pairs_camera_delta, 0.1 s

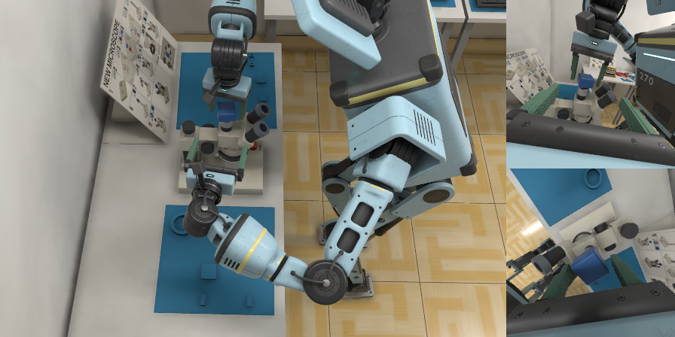R -68 -151 1654, -4 55 84, -96 -25 12, 72. L -80 -51 1560, 18 -78 60, 98 16 -9, 110. Base. Camera 1585, 1 -55 -84

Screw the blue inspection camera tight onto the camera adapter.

R: position x=+0 y=+0 z=+0 rotation rx=+0.9 ry=-14.1 rz=-21.3 | L: position x=+0 y=+0 z=+0
